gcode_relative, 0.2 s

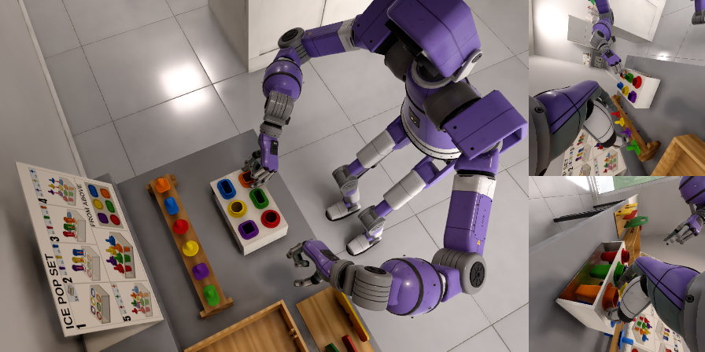R 542 -73 103, 73 -3 -68, 4 100 0, 27, tips 15 18 124, 15 75 125, 7 44 73, -10 40 65. L 581 248 242, 60 -15 -79, 24 97 0, 32, tips 15 -14 124, 15 -80 126, 7 -43 74, -10 -40 66. Base. Camera 788 426 1234, -23 -38 -90, -89 45 3

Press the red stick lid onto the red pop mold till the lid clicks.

T1 G91 G1 X4.2 Y1.1 Z14.0 A0.0 B0.0 C-0.2 S27.0
T1 M100 (ring) 0.0 0.0 1.0
T2 G91 G1 X0.0 Y0.0 Z0.0 A0.0 B0.0 C0.0 S32.2
